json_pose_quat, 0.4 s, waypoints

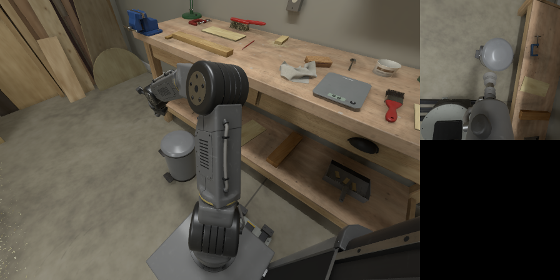R 587 -199 751, 47 -12 -88, 33 -90 29, 40. Base. Camera -8 94 1270, 44 -49 -75, -74 -67 0
{"arm": {"position": [0.587, -0.199, 0.751], "rotation": [0.108, 0.948, 0.199, 0.225], "gripper": 0.040}, "base": [0.000, 0.000, 0.000]}

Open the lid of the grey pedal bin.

{"arm": {"position": [0.622, -0.182, 0.609], "rotation": [0.146, 0.931, 0.227, 0.247]}}
